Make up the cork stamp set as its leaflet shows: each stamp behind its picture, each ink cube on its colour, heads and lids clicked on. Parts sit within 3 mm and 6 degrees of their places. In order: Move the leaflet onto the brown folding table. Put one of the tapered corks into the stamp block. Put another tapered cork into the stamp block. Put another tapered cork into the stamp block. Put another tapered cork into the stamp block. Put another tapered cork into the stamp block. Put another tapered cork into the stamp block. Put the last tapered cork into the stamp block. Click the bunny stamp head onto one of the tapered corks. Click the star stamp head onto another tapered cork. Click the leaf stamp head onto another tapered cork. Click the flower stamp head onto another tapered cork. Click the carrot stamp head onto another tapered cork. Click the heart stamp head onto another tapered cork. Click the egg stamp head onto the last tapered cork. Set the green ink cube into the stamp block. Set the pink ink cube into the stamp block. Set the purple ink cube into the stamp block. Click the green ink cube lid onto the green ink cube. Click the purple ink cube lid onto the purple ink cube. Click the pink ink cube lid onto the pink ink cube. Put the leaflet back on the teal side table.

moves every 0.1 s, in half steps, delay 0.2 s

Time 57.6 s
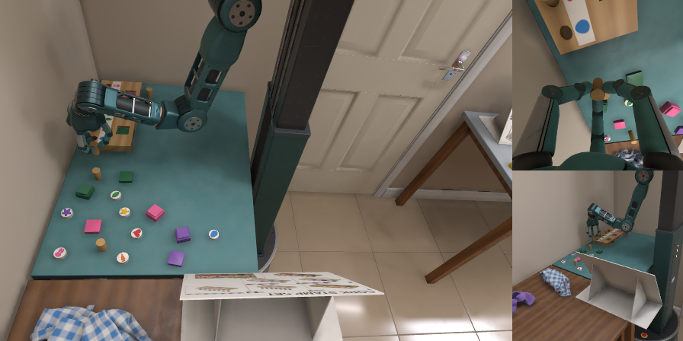C549 R402700433500600499576499435018t500483651i515509651m486508650e474667441

R466490615502518500500
R467492613502516500500
R472502602500516500500
R476510587502514500500
R483516558502508500500
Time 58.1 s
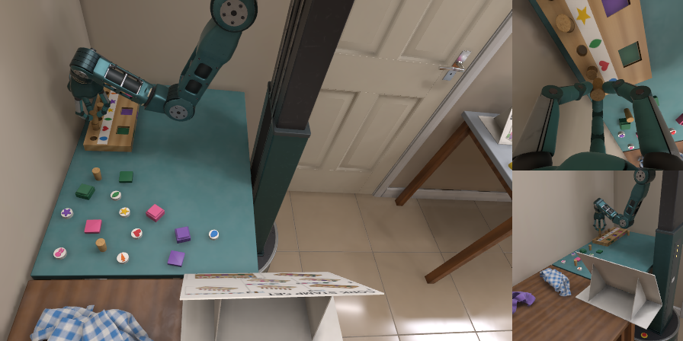C549 R393698461500600499565499424018t500483651i515509651m486508650e466665450

R489516534502506500500
R496510515
hold
hold
hold
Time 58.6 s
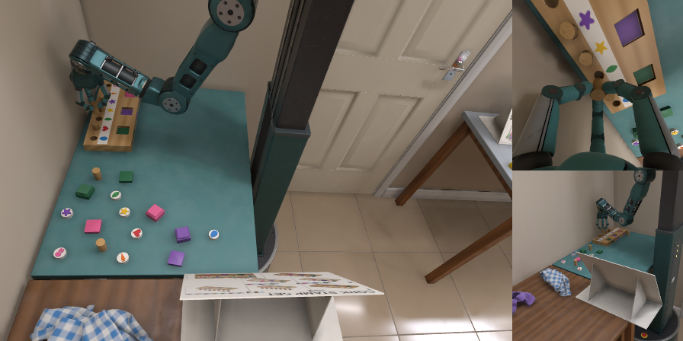C549 R389701476500600500559499419018t500483651i515509651m486508650e462663454

R502518499502500500500
R503534497
R503538497502500500500
R500534498
R500528500
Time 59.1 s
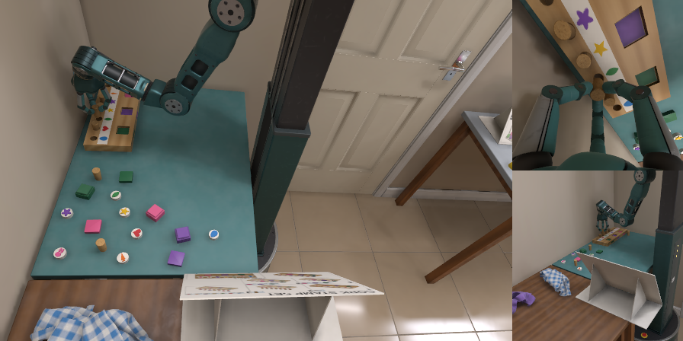C549 R390706475500600501559500419018t500483651i515509651m486508650e463664454

R500524502
R500520500
R500514500
hold
hold
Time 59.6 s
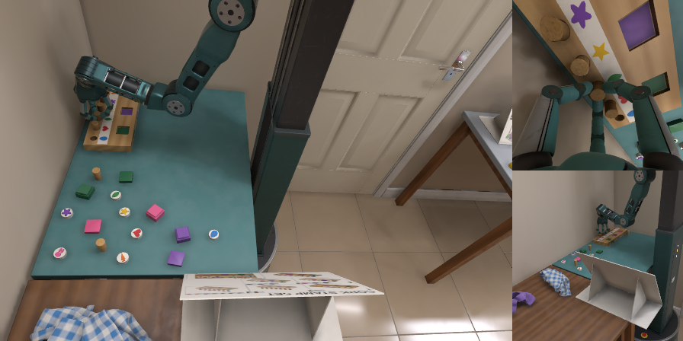C549 R390713476500600501559501419018t500483650i515509650m486508650e465664454

hold
Rt500504499i495497498m505497498
Rt500499500i499500500m501500500
R500502500i501500500m499500500
R500500500t500498500i501501500m498501500
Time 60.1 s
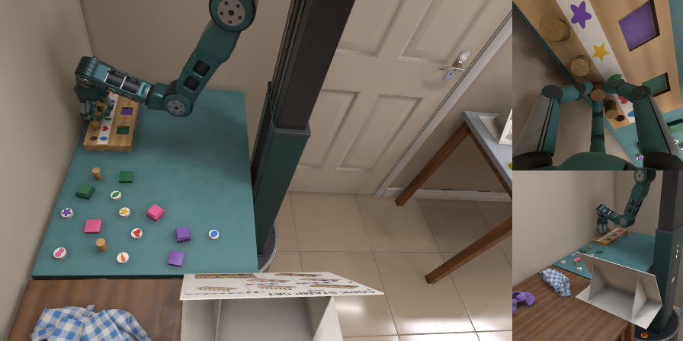C549 R390713476500600501559501419018t500483651i515509650m486508650e465664454

R500496500t500498500i502501500m498501500
R500490498t500497500i502501500m497501500
R502474490498498500500t500491501i508505501m491505501
R505458479498496500500t500489501i510506501m489506501
R509462455498494500500t500491501m490506501
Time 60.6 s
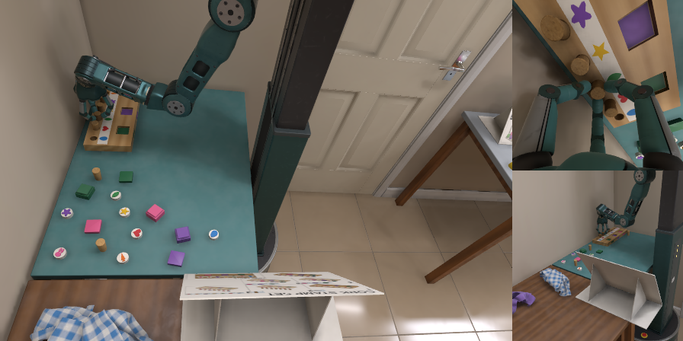C549 R390711475500600501559501419025t500478651i518510651m483510651e465664454

R518478430498492500500i505503501m494503501
R523492409500488500500
R525502393500486500500t500499500
R527506385500486500500
R529506388498486500500
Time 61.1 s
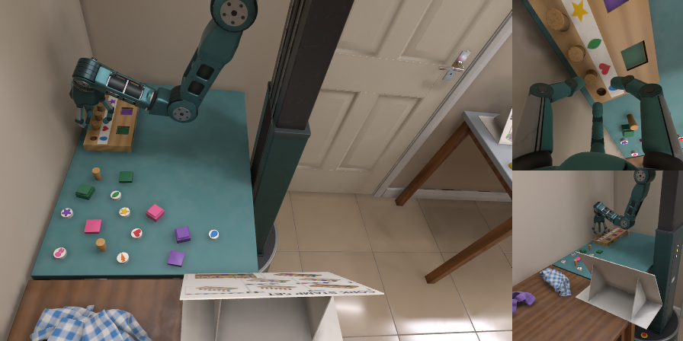C549 R394705457499600500566501424048t500468652i528516653m472516652e468666449

R529510388499486498500
R526512389498486500500
R523514403498486500500
R521514419498488500500
R512514443
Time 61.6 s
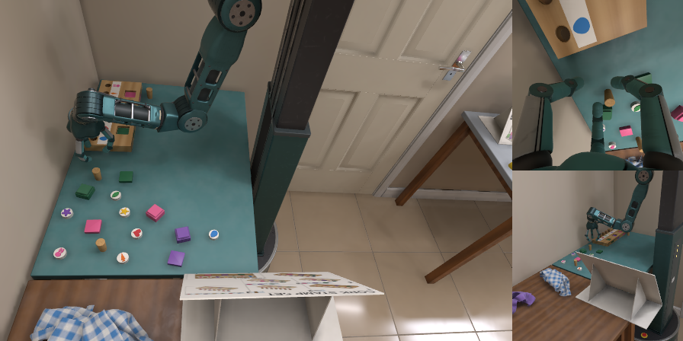C549 R402707427499600500575501434048t500467652i528516653m472516652e474667441

R507514467498496500500
R504508485
hold
R500500502500500500500
hold
